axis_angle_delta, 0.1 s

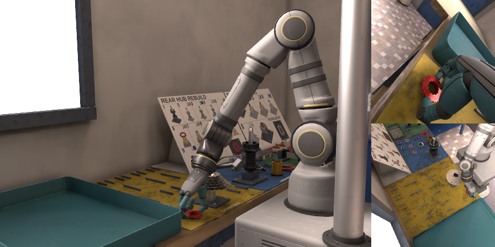R 285 195 804, 0 0 -100, 9 100 0, 23, tips 13 14 90, 14 63 91, 5 37 61. Camera -255 859 1147, 64 -76 -13, -77 -64 -1

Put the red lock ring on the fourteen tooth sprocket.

position: 0.0 0.0 0.4; gripper: 0.8; thumb: 0.0 0.5 -0.1; index: 0.1 -0.5 -0.1; middle: 0.0 0.0 -0.3
